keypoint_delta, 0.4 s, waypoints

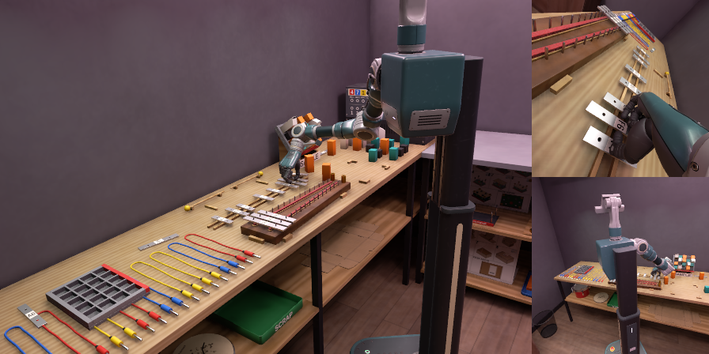R 76 659 1742, 0 100 -1, -63 0 -78, 14, tips 17 26 107, 17 67 108, 7 44 74, -10 40 66, -21 39 59. Base. Camera 670, -2 34 94, 100 6 0

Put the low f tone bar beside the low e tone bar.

R499503498498499499504500506t500503500i500497500m500500500r500501500l500500500 B500500500
